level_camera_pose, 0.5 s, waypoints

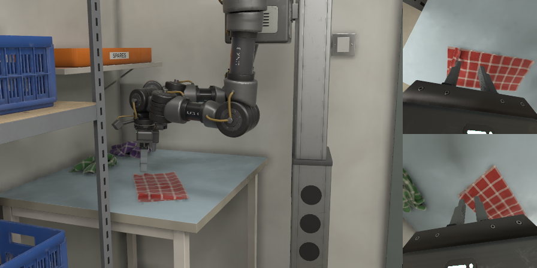R -192 353 1656, -8 100 -2, 95 7 -29, 22. L -185 359 1414, -6 100 4, -14 -4 99, 40. Base. Camera 1236, 0 18 98, 100 1 0
R452588664492600498595507471022 L454590603494600504486496599040 B500500500

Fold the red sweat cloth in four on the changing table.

R467591647491600496563502422040 L449592611495600502484497599040
